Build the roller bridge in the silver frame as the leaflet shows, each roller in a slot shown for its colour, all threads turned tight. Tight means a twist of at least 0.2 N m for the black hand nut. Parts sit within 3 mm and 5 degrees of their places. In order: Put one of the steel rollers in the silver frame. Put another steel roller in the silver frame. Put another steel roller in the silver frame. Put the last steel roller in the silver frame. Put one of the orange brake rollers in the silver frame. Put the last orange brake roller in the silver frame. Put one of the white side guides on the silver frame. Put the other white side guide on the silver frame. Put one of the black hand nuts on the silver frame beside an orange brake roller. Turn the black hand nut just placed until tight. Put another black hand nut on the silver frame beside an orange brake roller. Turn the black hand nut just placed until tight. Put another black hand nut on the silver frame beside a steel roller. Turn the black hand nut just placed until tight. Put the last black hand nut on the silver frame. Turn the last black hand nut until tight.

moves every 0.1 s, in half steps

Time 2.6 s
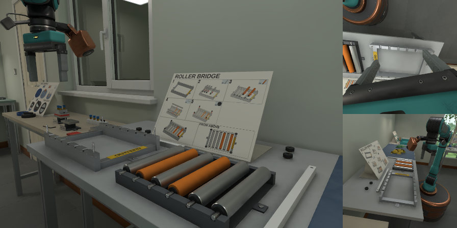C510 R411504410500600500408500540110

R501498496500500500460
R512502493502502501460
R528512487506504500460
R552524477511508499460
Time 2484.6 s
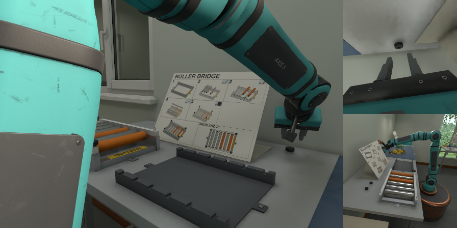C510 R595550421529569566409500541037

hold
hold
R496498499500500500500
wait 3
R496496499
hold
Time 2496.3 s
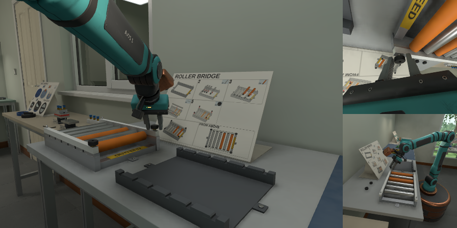C510 R484545437506585552401501510032

R499502496447484504500
R499500496446482502500
R499498496446482502500
R500498494444482499500
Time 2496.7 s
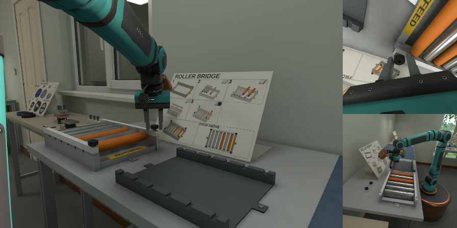C510 R484545436500597523400501500032

R502498494449484498500
R502498494465490499500
R501496496482496499467
hold
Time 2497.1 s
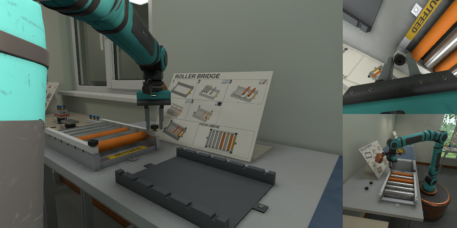C510 R484545436500600500400500493030

hold
hold
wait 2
R501496498500542500500
R501498498502586501500
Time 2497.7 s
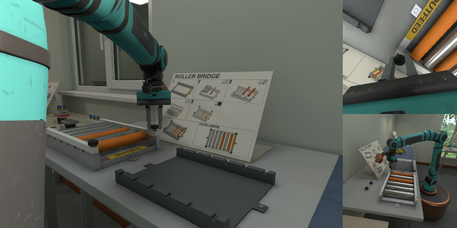C510 R484545436500600500400500497025

R501498498502620501500
R501498498500630500500
R501498498500630500500
R501498498500630500500
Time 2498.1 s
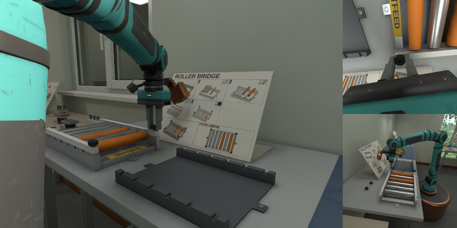C510 R484545436500600500424500566025

R501498498500630500500
R501498498500632500500
R501498498500632500500
R501498498500630500500
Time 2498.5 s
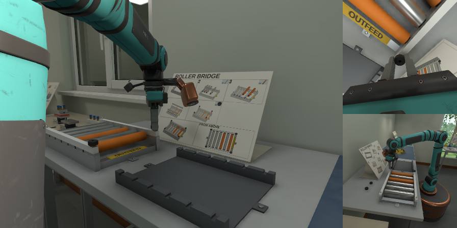C510 R484545436500600500493500600025

R501498498500630500500
R501498498500630500500
R501498498500630500500
R501498498500630500500
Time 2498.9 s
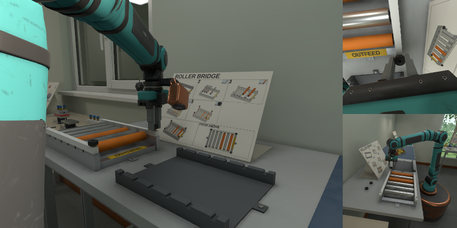C510 R484545436500600500565500576025

R501498498500630500500
R501498498500624500500
R501498498500588500500
hold
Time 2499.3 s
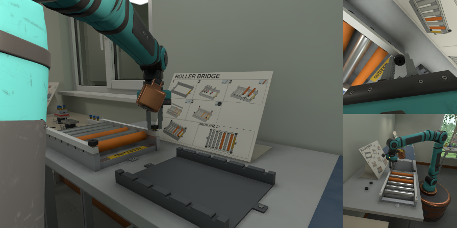C510 R484545436500600500599500514025

hold
hold
hold
R499498498500500500510
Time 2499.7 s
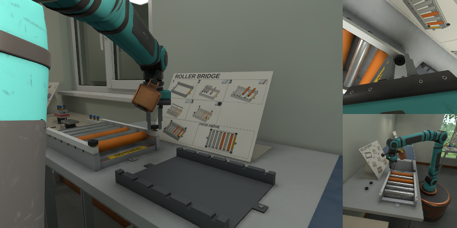C510 R484545436500600500600500508025

R499498498500500500508
hold
hold
R501496496500494500500
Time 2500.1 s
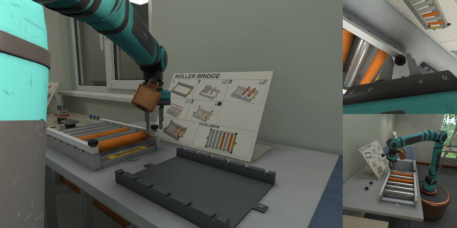C510 R484546436500600500600500508033

R501496498500456500500
R501496498500412500500
R501498498500380500500
R501498498500368500500
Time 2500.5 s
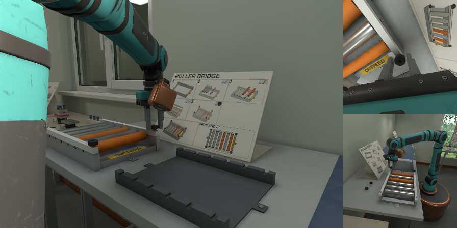C510 R484545436500600499583500555033

R501498498500366500500
R501498498502366501500
R501498498502366501500
R501498496502366499500
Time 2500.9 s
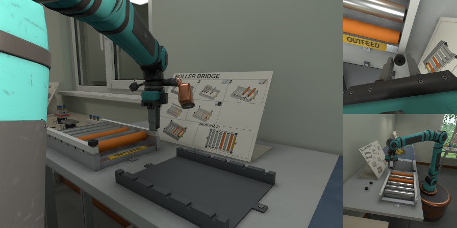C510 R484546436500600500518500598033

R499496498501366498500
R499496498501366498500
R499498498500366500500
R501498498500366500500
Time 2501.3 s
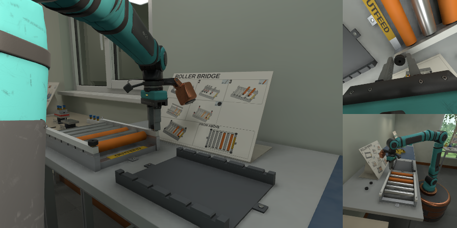C510 R484546436500600500441501581033

R501498498500368500500
R501496498500368500500
R501498498500366500500
R501498498499366502500
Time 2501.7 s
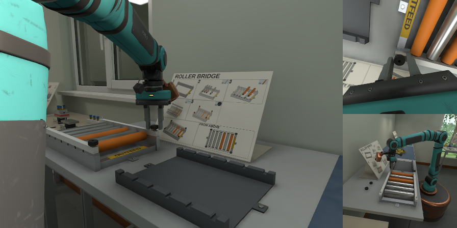C510 R484545436501600500401501514033

R501498498499366502500
R501498498499366502500
R501496496502366501500
R501496496502366501500
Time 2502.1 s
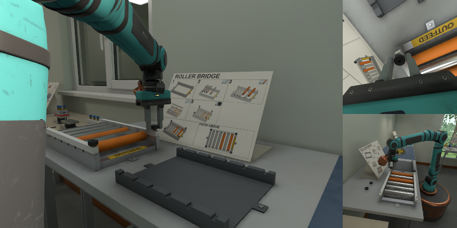C510 R484546436501600500421501438033

R501496498500366500500
R501498498498366499500
R500498500498366501500
R501498498499368502500
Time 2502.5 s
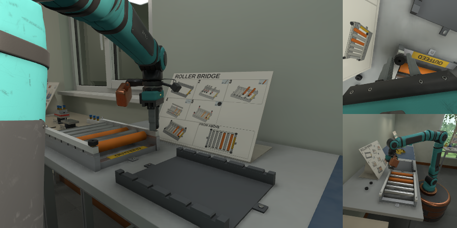C510 R484545436501600500490500400033

R501498498499368502500
R501498498500366500500
R501498498498366499500
R501498498498366499500
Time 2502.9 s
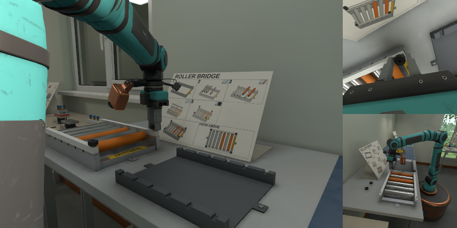C510 R484545436500600500565500424033

R501498498500386500500
R499496498500428500500
R499496498500470500467
hold
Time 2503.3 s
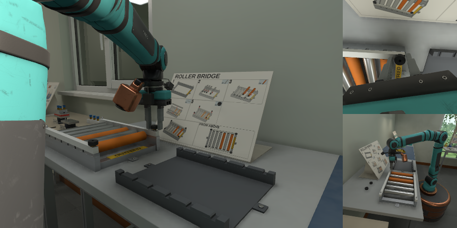C510 R484545436500600500590500457026

R501498498
hold
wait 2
R501498498500544500500
R501498498500590500500
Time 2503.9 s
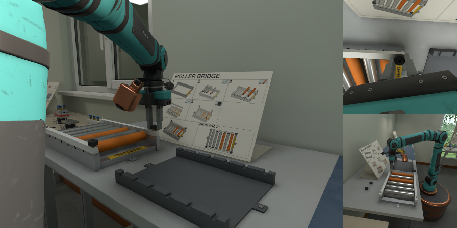C510 R484545436500600500588500452025

R501498498500624500500
R501498498500632500500
R501498498500632500500
R501498498500634500500
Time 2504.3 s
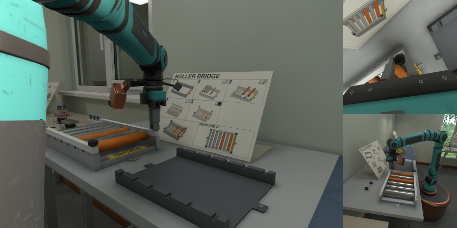C510 R484545436500600500530500405025

R501498498500634500500
R501498498501634498500
R501498498501634498500
R501498498501634498500
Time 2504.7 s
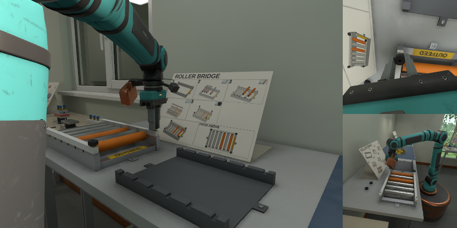C510 R484545436500600500452500412025

R501498498502634501500
R501498496502634501500
R501498496502634499500
R501498496501634498500
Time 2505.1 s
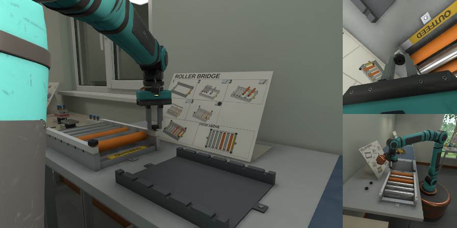C510 R484545436500600500404500474025

R499498496501634498500
R499498496500634500500
R499500496500634500500
R499500496500634500500
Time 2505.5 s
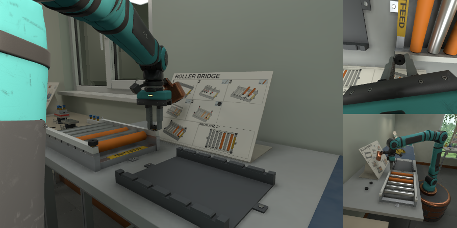C510 R484545436500600501414500551025

R499500496498634499500
R499500498498634499500
R499500498500634500500
R499500498500634500500
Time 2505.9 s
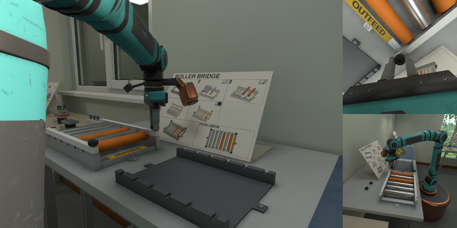C510 R484546436501600501478500597025

R499500498500634500500
R499500498499634502500
R499500498499634502500
R499500498499634502500
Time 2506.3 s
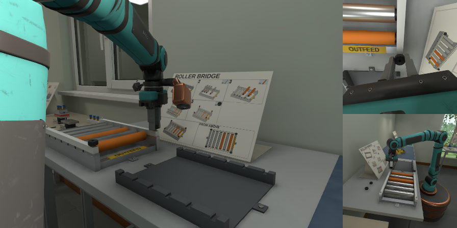C510 R484546436501600500555500584025

R499500498500634500500
R499500498500634500500
R499500498502612501500
R499500498502570501500
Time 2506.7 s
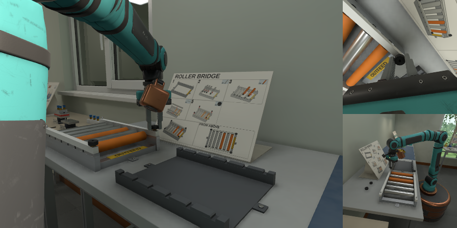C510 R484546436501600500598499521025

hold
R501500498500508500500
hold
hold
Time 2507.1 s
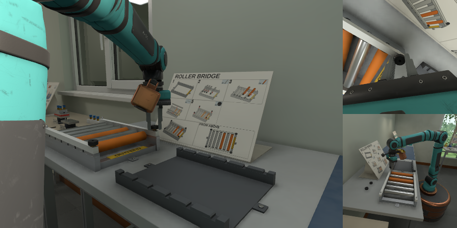C510 R484546436501600500600499507025

hold
R499500498500498500510
R499500498500498500508
hold
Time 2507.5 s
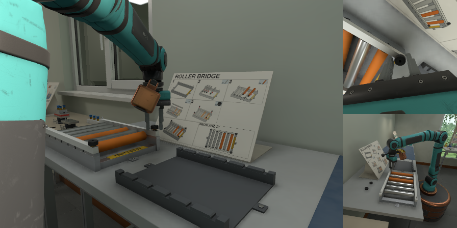C510 R484546436501600500600499507033

R501496498
R501496498500480500500
R501496498500438500500
R501498498500398500500
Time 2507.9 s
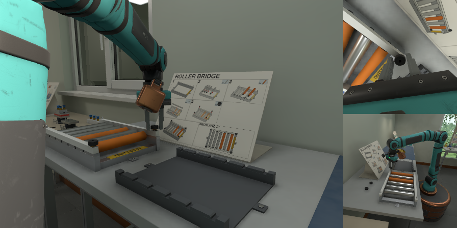C510 R484546436501600500596500527033

R501498498500374500500
R501498498500366500500
R501496498500364500500
R499496498500364500500
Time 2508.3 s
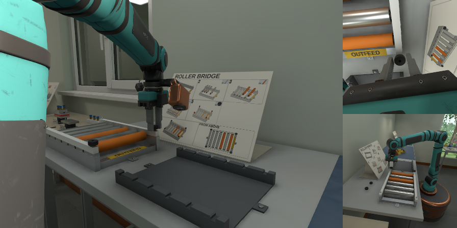C510 R484546436500600500548500588033

R499496498500366500500
R499498498500366500500
R501498498500366500500
R501498498500366500500
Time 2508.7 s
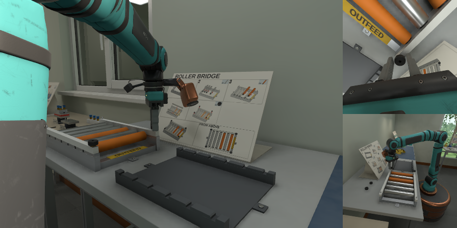C510 R484546436500600499470501595033

R501498498502366501500
R501498498502366501500
R501498498502366501500
R501496498500366500500
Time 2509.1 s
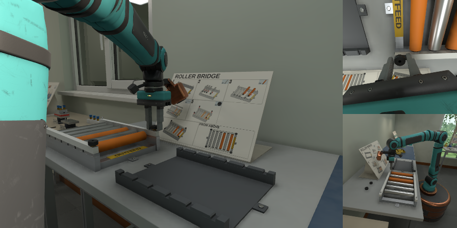C510 R484546436500600500410500544033

R501496498500366500500
R501498498500366500500
R501498498502366501500
R501498498500366500500
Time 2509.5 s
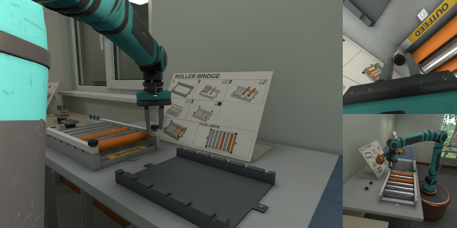C510 R484546436501600500406501466033

R501496498500366500500
R501498498499366502500
R501498498499366502500
R501498496499366502500
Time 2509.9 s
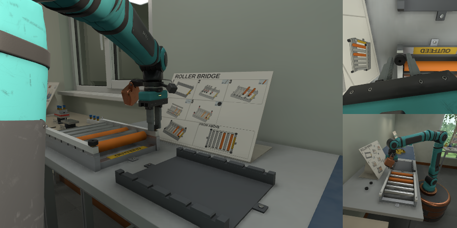C510 R484546436500600500460500408033

R501498498500366500500
R501496498500366500500
R501498498498366499500
R499498498498366499500
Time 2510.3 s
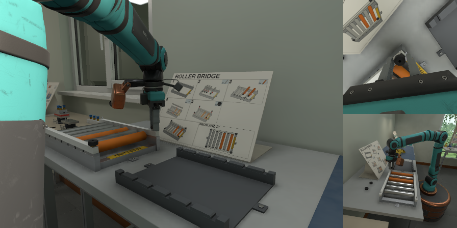C510 R484546436500600500538500408033

R499498498498366499500
R499496498500370500500
R501496498500402500500
R501498498500446500467
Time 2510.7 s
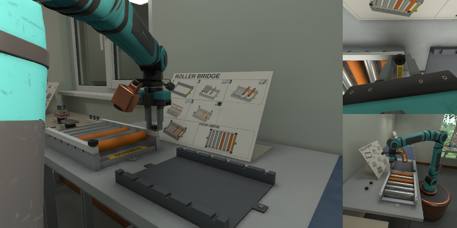C510 R484546436500600500589500454033

hold
hold
hold
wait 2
R501498498500544500500
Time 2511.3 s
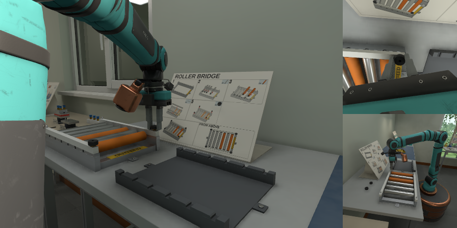C510 R484546436500600500590500457025

R501498498500590500500
R501498498500624500500
R501498498500632500500
R501498498500634500500
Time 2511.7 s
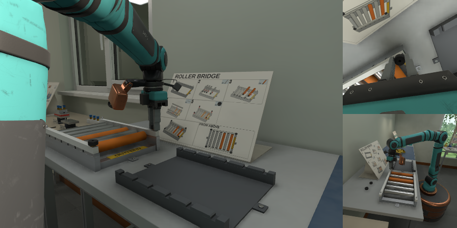C510 R484546436500600500541500409025

R501498498500634500500
R501498498500634500500
R501498498500634500500
R501498498500634500500
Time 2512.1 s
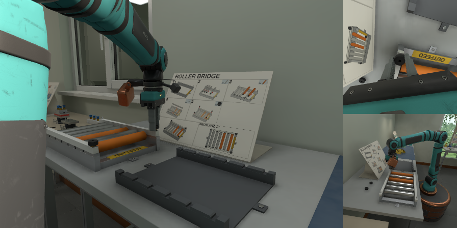C510 R484546436500600500462500407025

R501498498501634498500
R501498498501634498500
R501498498502634499500
R501498496502634499500
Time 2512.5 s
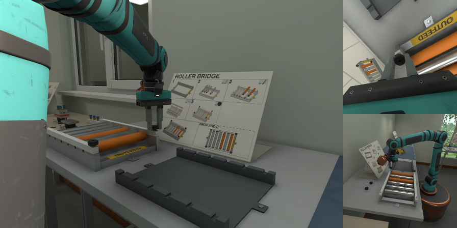C510 R484546436500600500407500463025

R501498496502634499500
R501498496500634500500
R499498496500634500500
R499498496500634500500
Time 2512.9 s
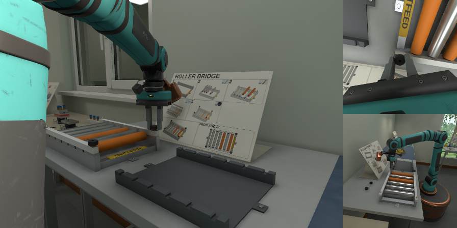C510 R484546436500600500409500541025

R499498498500634500500
R499498498500634500500
R499498498500636500500
R499498498500636500500
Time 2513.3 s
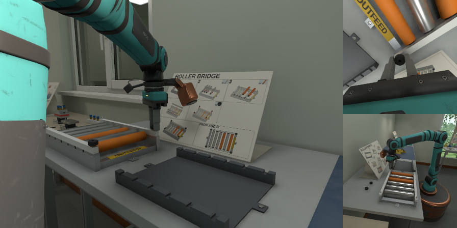C510 R484546436500600500467500595025

R499498498500634500500
R499498498500634500500
R499498498500634500500
R499498498500634500500
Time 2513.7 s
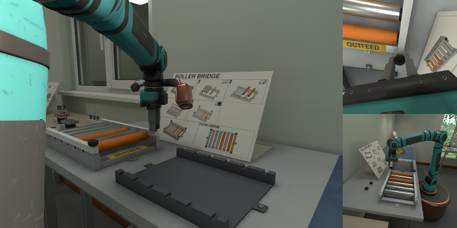C510 R484546436501600500546500589025

R499500498500634500500
R499500498500634500500
R499500498502634501500
R499500498502614501500
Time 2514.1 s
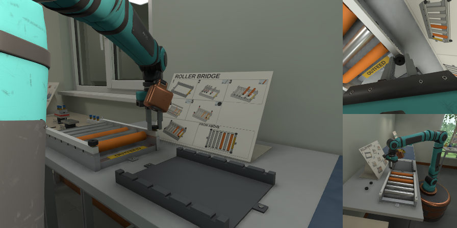C510 R484546436501600500596499529025

R499498498502572501500
hold
hold
hold
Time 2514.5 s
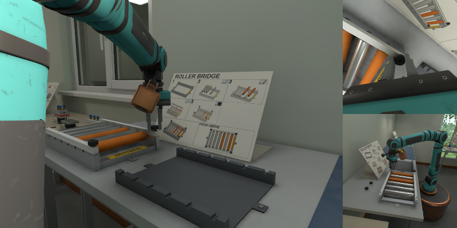C510 R484546436501600500600499507025

hold
R499498498499500502510
R499498498499500502508
R501498498
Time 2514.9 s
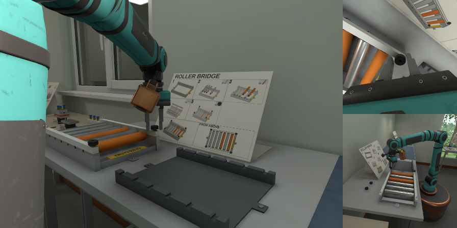C510 R484546436500600500600500507033

hold
R501498498500478500500
R501498498500436500500
R501498498500396500500
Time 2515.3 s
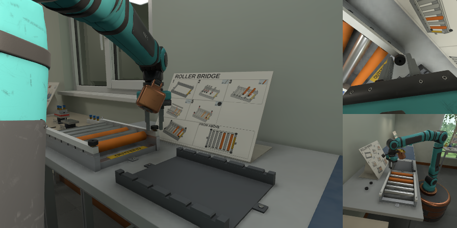C510 R484546436500600500596500527033

R501498498500374500500
R501498498500368500500
R499498498500366500500
R499496498500366500500
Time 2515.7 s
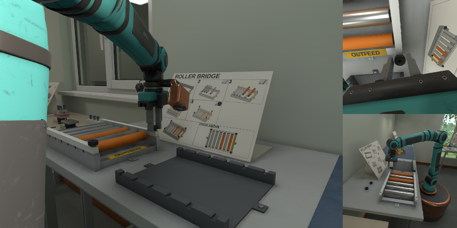C510 R484546436500600499548501588033

R499496498502366501500
R501496498502366501500
R501498498502366501500
R501498498501366498500
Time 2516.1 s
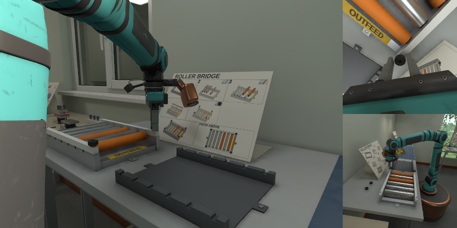C510 R484546436500600500470500595033

R501498498501366498500
R501498498500366500500
R501498498500366500500
R501498498502366501500
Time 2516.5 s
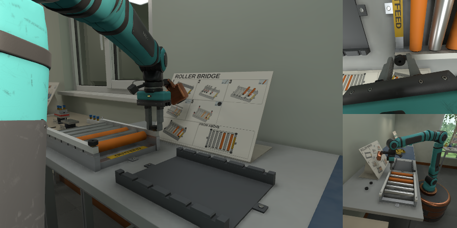C510 R484546436501600499410501545033

R501498498502366501500
R501496498499366502500
R501496498500366500500
R501498498500366500500
